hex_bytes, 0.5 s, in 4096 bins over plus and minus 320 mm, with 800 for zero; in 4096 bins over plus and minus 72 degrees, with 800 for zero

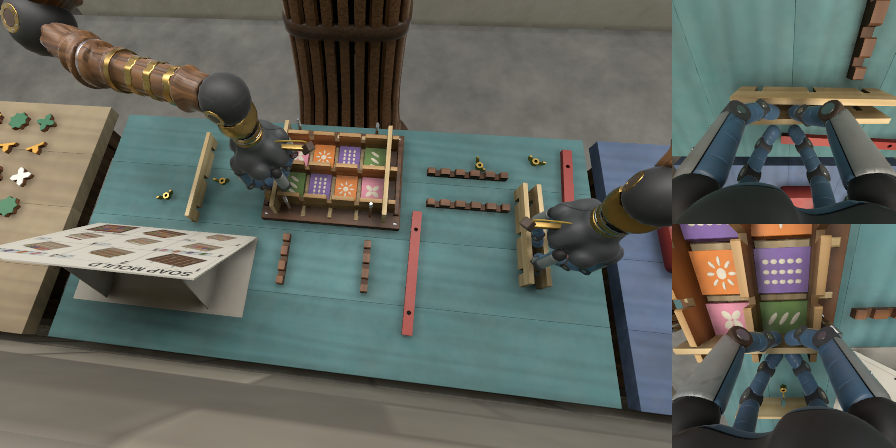R -186 715 374, 7 100 2, -80 6 -60, 17, tips 0 -19 178, 17 -3 178, -2 18 177, -18 2 177. L 410 725 186, -1 100 0, -63 0 78, 27, tips 0 23 179, 23 0 178, 0 -23 179, -23 0 179. Base. Camera 1604, -6 94 33, 100 6 0

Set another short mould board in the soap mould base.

8048007FE800800800E248007F180180F7FE8018008098007F87FE7FF7FF80082F8017F47FFDD4800800800800800800800800800800800800800800800
